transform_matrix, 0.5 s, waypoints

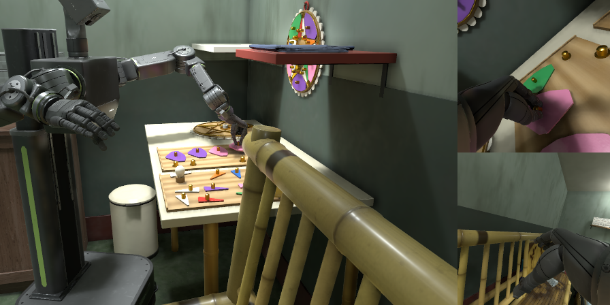R 391 -577 257, 72 1 -69, 53 -65 54, 81, tips 13 -10 103, 18 89 104, 3 90 105, -11 90 102, -24 88 86. L 565 223 41, 0 0 -100, -89 -46 0, 5, tips 11 -27 105, 20 -43 106, 6 -46 105, -8 -34 53, -18 -33 48. Base. Camera 694 -1237 437, -11 95 -29, 99 12 1
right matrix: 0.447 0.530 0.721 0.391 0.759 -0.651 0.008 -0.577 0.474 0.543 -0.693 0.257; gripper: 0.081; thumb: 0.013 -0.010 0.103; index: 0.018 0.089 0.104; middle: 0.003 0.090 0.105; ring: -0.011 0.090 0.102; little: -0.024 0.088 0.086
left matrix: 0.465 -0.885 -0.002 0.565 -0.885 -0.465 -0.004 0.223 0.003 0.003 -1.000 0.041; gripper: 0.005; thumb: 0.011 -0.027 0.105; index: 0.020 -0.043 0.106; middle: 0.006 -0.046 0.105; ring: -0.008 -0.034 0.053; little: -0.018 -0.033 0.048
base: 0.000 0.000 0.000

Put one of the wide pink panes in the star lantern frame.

right matrix: 0.447 0.530 0.721 0.390 0.759 -0.651 0.008 -0.576 0.474 0.544 -0.693 0.258
left matrix: -0.216 -0.976 -0.007 0.531 -0.976 0.216 0.002 0.312 0.000 0.007 -1.000 0.065; gripper: 0.000; thumb: 0.014 -0.034 0.103; index: 0.019 -0.040 0.105; middle: 0.005 -0.045 0.105; little: -0.017 -0.033 0.048
